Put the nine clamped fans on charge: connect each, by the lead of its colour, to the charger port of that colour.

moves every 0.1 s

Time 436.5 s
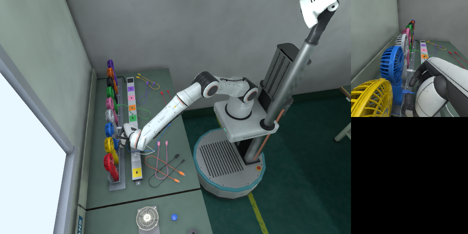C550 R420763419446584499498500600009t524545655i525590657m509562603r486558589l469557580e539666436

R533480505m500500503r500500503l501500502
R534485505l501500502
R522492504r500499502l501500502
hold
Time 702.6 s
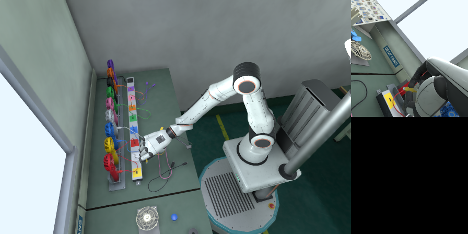C550 R459753382442580485440446441000t524552654i526580656m509564589r486561579l469560572e570633405

R498488504493517502500
R498489504493517502500
R497489505492517502500
R495490506492517502500
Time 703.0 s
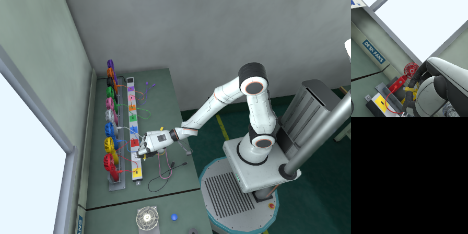C550 R457748384437577491429439465000t524552654i526580656m509564589r486561579l469560572e574631402

R494490506493517501500
R493492506493517501500
R491492506492517501500
R490494506492517501500
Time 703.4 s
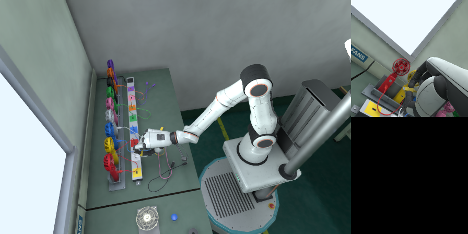C550 R454745388436577498424436492000t524552654i526580656m509564589r486561579l469560572e576631398

R490495506492518501500
R489497506493517500500
R489498506492517500500
R489499506492517500500
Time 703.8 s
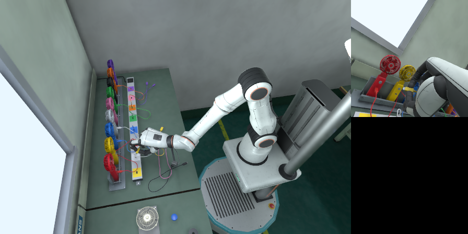C550 R450744390436577504425437517000t524552654i526580656m509564589r486561579l469560572e574631394

R489500505492517500500
R489501505491516500500
R489502505491516500500
R490502505491516500500
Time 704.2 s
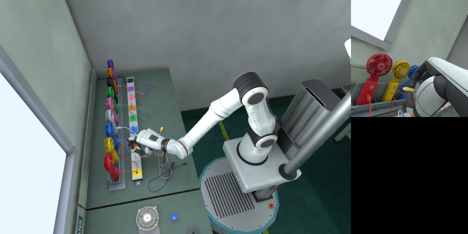C550 R445746393439578509432442544000t524552654i526580656m509564589r486561579l469560572e570633390

R491502504490516499500
R491502504490516499500
R491503503489515499500
R491504504489515500500
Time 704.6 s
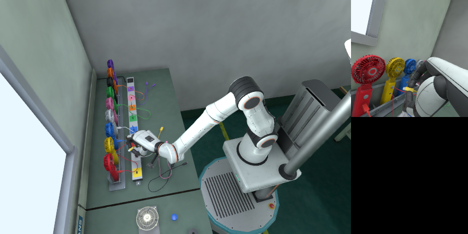C550 R441748395442581509446453570000t524552654i526580656m509564589r486561579l469560572e566636387

R492504504489515500500
R493505503488515499500
R494505503488514499500
R494505503488514499500
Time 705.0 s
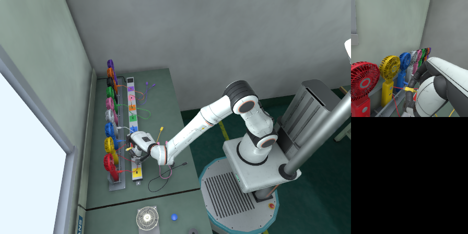C550 R437750396445583507463469588000t524552654i526580656m509564589r486561579l469560572e562639385

R494505503488514499500
R494507503487513499500
R494509503487513499500
R493512504487513499500
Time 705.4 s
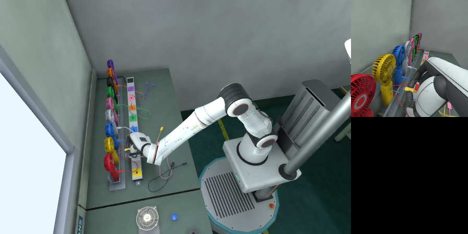C550 R434754396447585501483488598000t524552654i526580656m509564589r486561579l469560572e557642385

R491517503488512498500
R489526502492508498500
R488531502498503497500
R490527501
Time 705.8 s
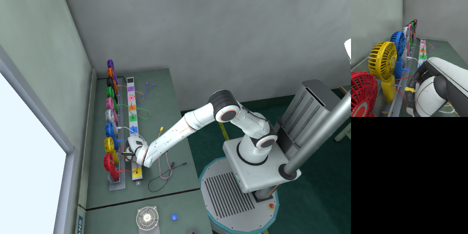C550 R429767397451587499493497600000t524552654i526580656m509564589r486561579l469560572e548649384

R493519501500500499500
R498510501
R500502500500500500500t502513494i502488494
Rt501508496i501492497
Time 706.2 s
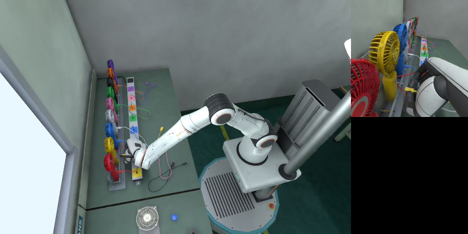C550 R428771397451587499493497600000t523552654i526580656m509564589r486561579l469560572e544653383

R501499500t501506497i501494498
hold
R500499500t501508497i501493497
R494499499500502503500t502508496
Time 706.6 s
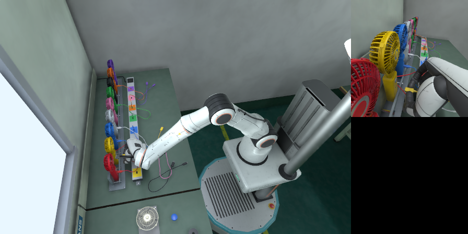C550 R427771397451587499493497600000t523552655i526580656m509564589r486561579l469560572e544653383

R488499499499503506500i502493496
R489499499499502505500
R493498499
R496498499t502509497
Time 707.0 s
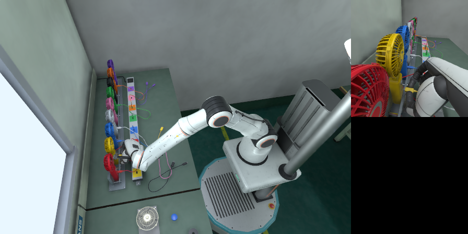C550 R422770396446584499496498600000t523552654i527580656m509564589r486561579l469560572e542656383

R497498500
R498500501
R499501501i500492497
R500499500
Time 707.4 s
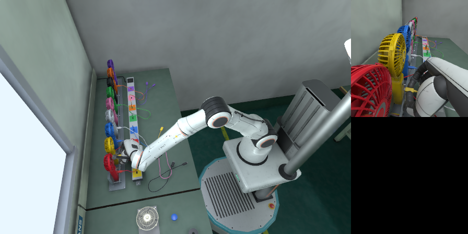C550 R422771396446584499496498600000t523552655i526580656m509564589r486561579l469560572e541656382

R499497499t503510496i501491496
R499499500t503512494i502489494
Rt503514493i502487493
R499500500t504516492i503486492
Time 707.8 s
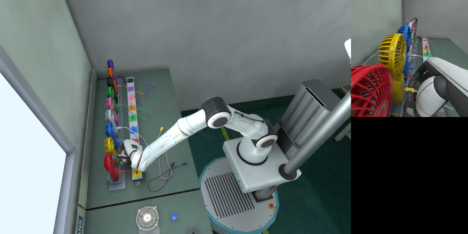C550 R421771396446584500496498600000t522553654i526580656m509564589r486561579l469560572e541656382

R499498499t504517492i503484492
R498498499t504518491i503483491
hold
R498499500t504517492
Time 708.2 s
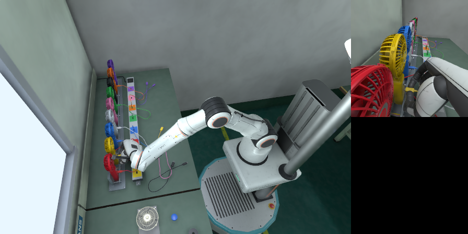C550 R421771396446584500496498600000t522553654i526580656m509564589r485561579l469560572e541657382

hold
hold
R501499500
R502499500
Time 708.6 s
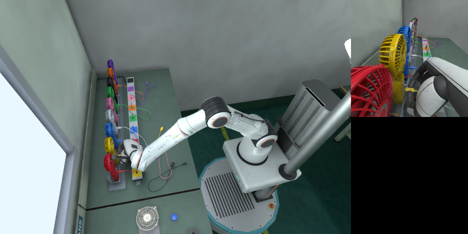C550 R421770396446584499496498600000t522553654i526580656m509564589r485561579l469560572e541657382

R503498500
R502497500t504513494i503487494
Rt503509496i501491496m500501499r500501499l500500499
R500499500t503508497i501492497m500500499
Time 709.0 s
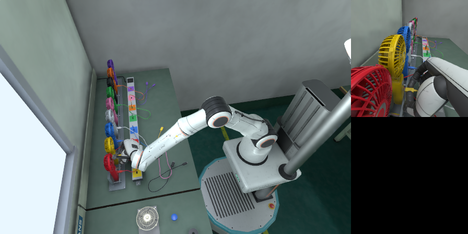C550 R422770396446584499496498600000t522553654i526580656m509565588r486562579l468560571e541656382

R499499499t503510496i501490495l501500500
R499498500t503509496i502491496m500500501l501500501
Rt503511495i502489495m500500501
R499500500t503513494i502488493
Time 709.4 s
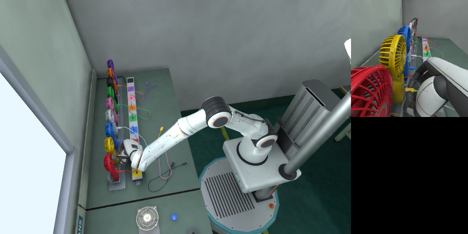C550 R421770396446584499496498600000t522552654i526580657m509564589r486562579l469560572e541656382

R499500500t504515493i503486492r500499500
R499498499t504516492i503485491
R498498499t504518491i503483491
hold
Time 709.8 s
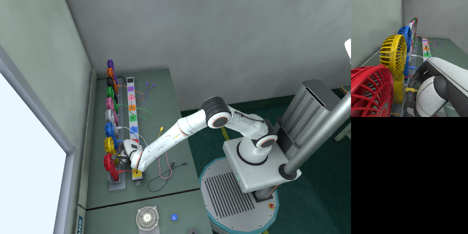C550 R421770396446584500496498600000t522553654i526580656m509564589r486561579l469560572e541656382

hold
Rt505517492
hold
hold
R500499499500502500500
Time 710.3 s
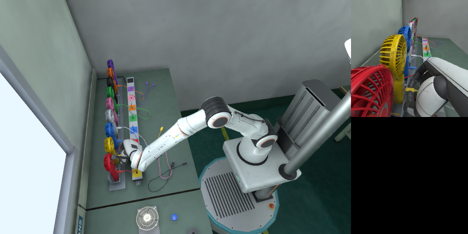C550 R421770396446584500496498600000t522553654i526580656m509564589r486561579l469560572e541657382

R502499499500504500500
R503498500500503500500
R502498501
R501500502t504516493i503485492
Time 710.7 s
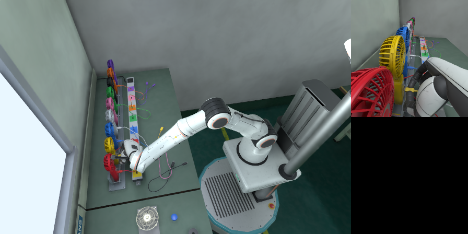C550 R422770396446584502500498600000t522553654i526580656m509564589r486561579l469560572e541657382

R500501501t504511495i502489495m500500499r500501499
Rt503508497i501492497l500500499
R499497500i501492496
R499498500m500500501l501500500
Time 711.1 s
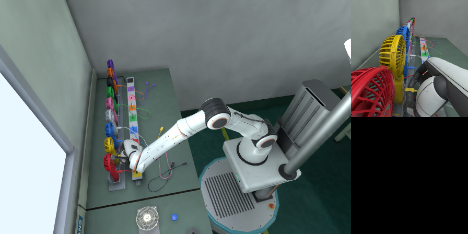C550 R421770396446584502500498600000t522552655i526580657m509564588r486562579l468560571e541657382

R499500501t503510496i502490495r499500500l501500501
R499500500t503512494i502488494
R499498500t504514493i502487493
R498498500t504516493i502485492
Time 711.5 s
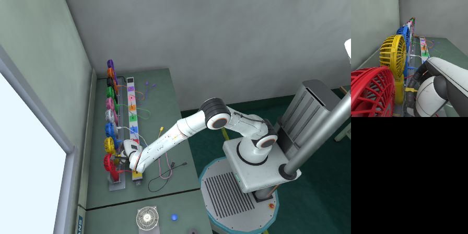C550 R421770396446584502500498600000t522553654i526580656m509564589r485562579l468560572e540657382

Rt504517492i503484491
R498499500t505518491i504483490
hold
Rt505517492
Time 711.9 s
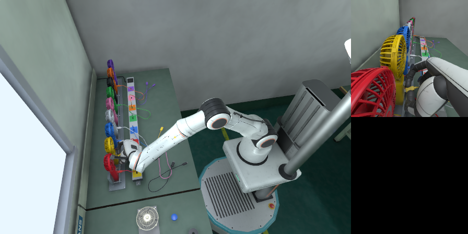C550 R421770396446584502500498600000t521556653i536578656m509564589r485562579l468560572e540658382

Ri493486492
Ri491488493
hold
Rt507514494
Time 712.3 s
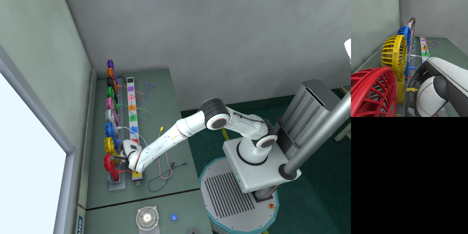C550 R421770396446584502500498600000t520555653i526581657m509564589r485562579l468560572e540658382

Rt506513495i503485492
Rt506514494i503484491
R501499501t507520491i504480488
R503499501t507521489i504478487
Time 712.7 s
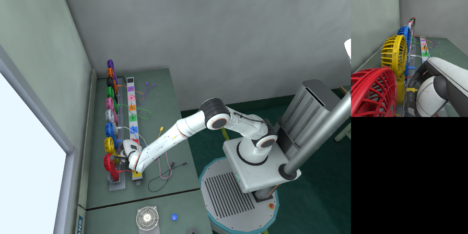C550 R421770396446584502500498600000t520554653i526580657m509564589r485562579l468560572e540658382

R505499501t507518491i504481489
R505500501t506513494i501485492m500500498r500501499l500500499
R504500501t506509497i500490495
Rm500500499r500500499
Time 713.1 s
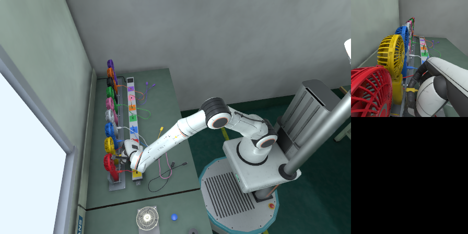C550 R422770396446584502500498600000t520553654i526580657m509564587r485562579l468560571e541657382

Rm500500501l501500501
hold
hold
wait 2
R500498500
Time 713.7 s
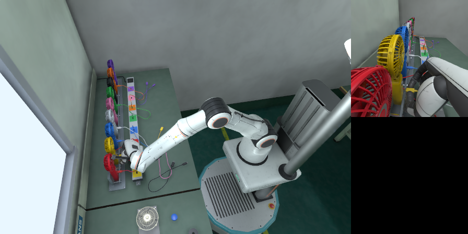C550 R422770396446584502500498600000t522553654i526580658m509564588r485562578l468560572e541657382

R500497500
R499497500
R499498500
R499499500
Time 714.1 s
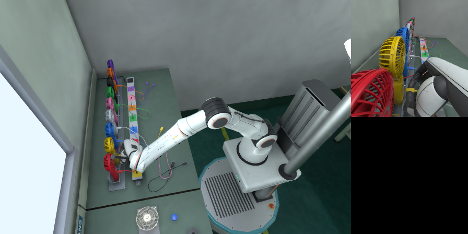C550 R422769396446584502500498600000t522553654i526580658m509564588r485562578l468560572e541657382

R499499500
hold
R500499501
R499500501
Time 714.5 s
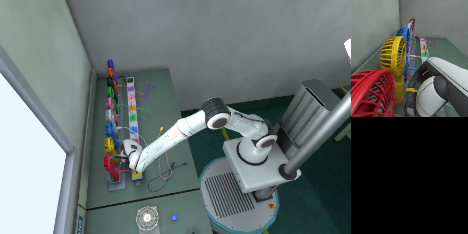C550 R421769396446584502500498600000t522553654i526580658m509564588r485562578l468560572e541657382

R499499500
R499499500
Rt505513494i503487492r500500501
Rt505515493i503485491
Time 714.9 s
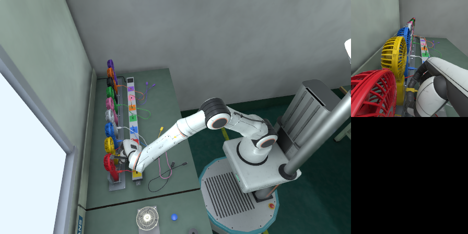C550 R421769396446584502500498600000t522553654i526580657m509564588r485562579l468560572e540657382

Rt505517492i503483490
Rt505519491i503481489
Rt506521490i505479488
Rt506522489i504479487
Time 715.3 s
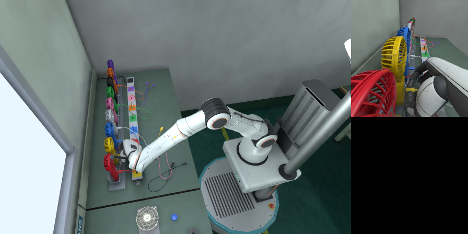C550 R421769396446584502500498600000t521554654i528580657m509564588r486562580l468560572e540657382

R501499500
R503500500t506520490i504480488r500500499
Rt506518491i503482489
Rt505514494i501486492m500500499r500500498l500500499
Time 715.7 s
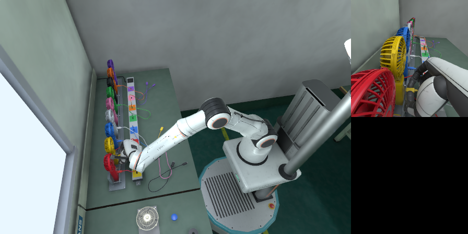C550 R421770396446584502500498600000t521554654i527580657m509564588r486562579l468560572e541657382

Rt505510496i501490495
R500500500r500500499l501500500
Rm500500501
R500499500
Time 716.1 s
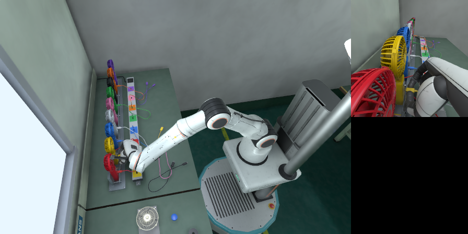C550 R421770396446584502500498600000t522553654i526580657m509564588r486562578l468560571e541657382

R499499500t504513494i502487493r500500501
Rt504515493i502485491
Rt504517492i503483490
R499500500t505519491i504481489
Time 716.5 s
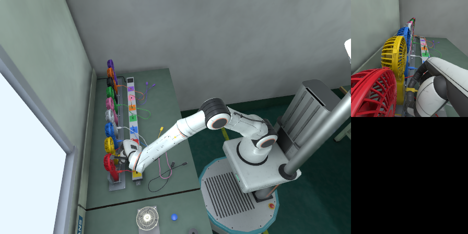C550 R421770396446584502500498600000t522553654i526580657m509564589r486562579l468560572e540657382

R499501500t506521490i505479488
Rt506522489i505479487
R499501500
hold
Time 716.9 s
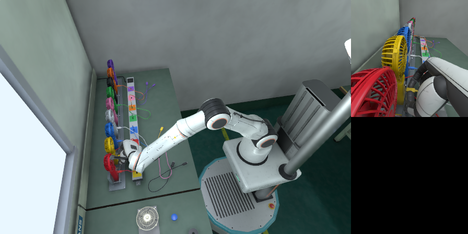C550 R421770396446584502500498600000t521554654i526580657m509564589r486562579l469560572e540658382

hold
hold
R500501500t506518492i504482490
Rt505515494i503484492
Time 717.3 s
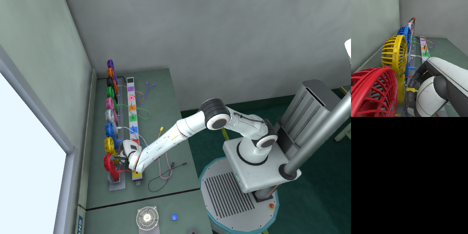C550 R421770396446584502500498600000t521554654i526580657m509564589r486562579l469560572e540658382

R500501500t505513494i503486493
Rt505512495i503488494
Rt504511495i502488494
Rt504510496i501489494
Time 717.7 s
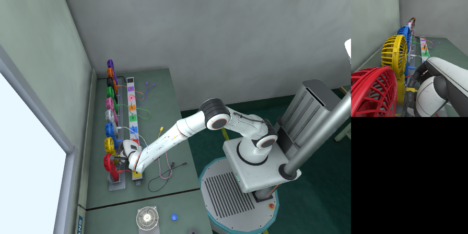C550 R421770396446584502500498600000t522553654i526580657m509564589r486562579l469560572e540658382

Ri501490495
hold
Rt504510496
Rt504509497
Rt504512496i502488494m500499501l501500501
Rt505520491i504481489m500499502r500499502l501499502
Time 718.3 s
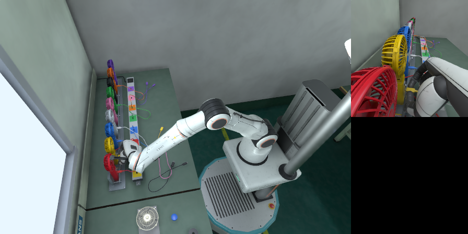C550 R421770396446584502500498600000t522553654i526580657m509564589r486562579l469560572e540658381

Rt506526486i505475484r500499501
R499500500
Rm500501499r499500499l500501499
R499501500
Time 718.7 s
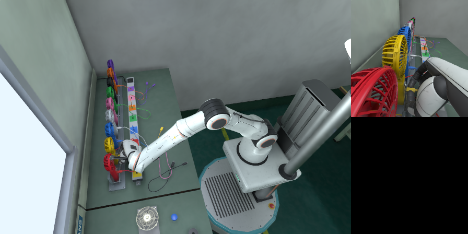C550 R420770396446584502500498600000t521554653i526580657m509563590r486561581l469559573e540658382

hold
R498500499
hold
hold
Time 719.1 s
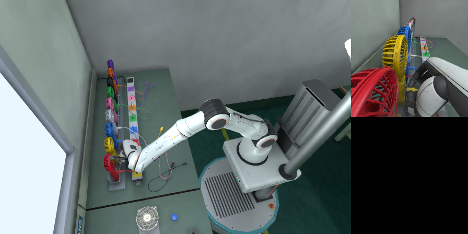C550 R420770396446584502500498600000t520555653i526580657m509564589r485561580l468559572e540658382

R498501499
hold
R497500499
hold
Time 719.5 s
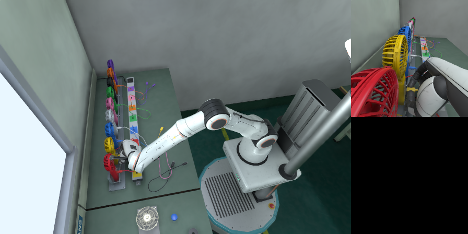C550 R420770396446584502500498600000t520555652i526580657m509564589r485561580l468559572e540658382

hold
R498501498500502500500
R499501498500504500500
R498502497500504501500
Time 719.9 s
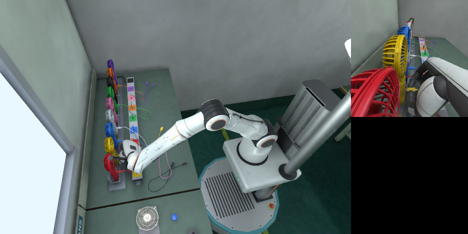C550 R420770396447584503503498600000t520555652i526580657m509564589r485561580l468560572e539659381

R498502497500503501500
R497501497501503500500
R496501497501503500500
R495501497499503500500
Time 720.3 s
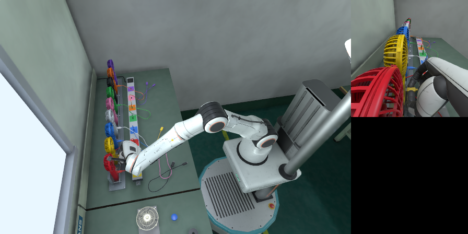C550 R420770396446584507507497600000t519555652i526580657m509564589r485561580l468560572e538661380

R495501497497502500500
R494501497498502500500
R494501497501501500500
hold
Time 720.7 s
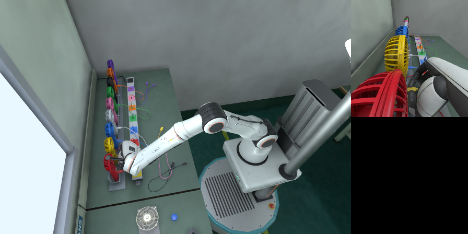C550 R419770396447585507510498599000t519556651i526581657m509564589r485561580l468560572e537662380

hold
hold
hold
hold
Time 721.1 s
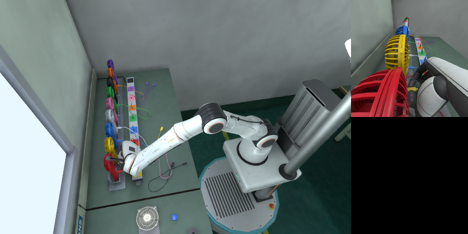C550 R419770396447584507510498599000t519556651i526581657m509564589r485561580l468560572e537662380

hold
R495501496
hold
R495501495
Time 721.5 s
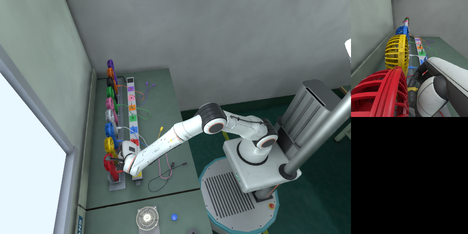C550 R419770396447584507510498599000t519556651i526581657m509564589r485561580l468560572e537662380

R494500495
R493501495
R493501495
R493500495
